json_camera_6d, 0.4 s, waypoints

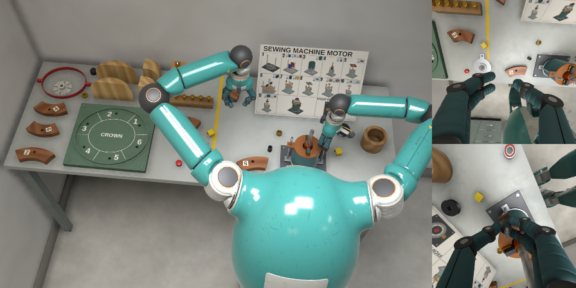R 409 -6 1778, 1 53 85, -56 71 -43, 8, tips 0 -12 145, 12 15 146, -12 12 146. L 78 -147 1691, 0 53 85, 100 8 -5, 30, tips 0 24 145, 12 -23 147, -12 -23 147. Base. Camera 1668, -1 -53 -85
{"right": {"position": [0.409, -0.006, 1.778], "rotation": [0.828, 0.474, -0.301, -0.561, 0.707, -0.431], "gripper": 0.008, "thumb": [0.000, -0.012, 0.145], "index": [0.012, 0.015, 0.146], "middle": [-0.012, 0.012, 0.146]}, "left": {"position": [0.078, -0.147, 1.691], "rotation": [0.098, -0.845, 0.525, 0.995, 0.082, -0.053], "gripper": 0.030, "thumb": [0.000, 0.024, 0.145], "index": [0.012, -0.023, 0.147], "middle": [-0.012, -0.023, 0.147]}, "base": [0.000, 0.000, 0.000]}

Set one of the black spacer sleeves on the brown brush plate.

{"right": {"position": [0.409, 0.000, 1.786], "rotation": [0.828, 0.473, -0.301, -0.561, 0.707, -0.431], "gripper": 0.000, "thumb": [0.000, -0.007, 0.143], "index": [0.012, 0.010, 0.145], "middle": [-0.012, 0.008, 0.145]}, "left": {"position": [0.078, -0.146, 1.692], "rotation": [0.097, -0.845, 0.527, 0.995, 0.082, -0.053], "gripper": 0.030, "thumb": [0.000, 0.024, 0.145], "index": [0.012, -0.023, 0.147], "middle": [-0.012, -0.023, 0.147]}, "base": [0.000, 0.000, 0.000]}
